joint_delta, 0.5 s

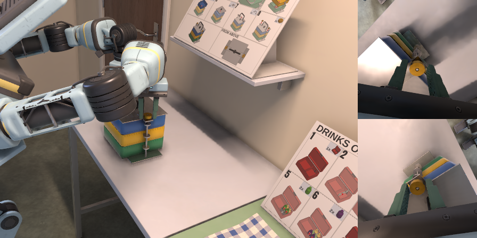R joints 152 39 -109 93 112 -89 164, 548 -221 173, 1 0 -100, -91 41 -1, 32. L joints 132 3 -79 69 -86 104 -165, 549 -25 174, 0 1 -100, 80 60 1, 37. Torso joints 316. Base. Camera 46 -1097 711, 51 72 -48, 84 -54 9

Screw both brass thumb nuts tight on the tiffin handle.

R532505513479523458483504 L557516477503559497505499
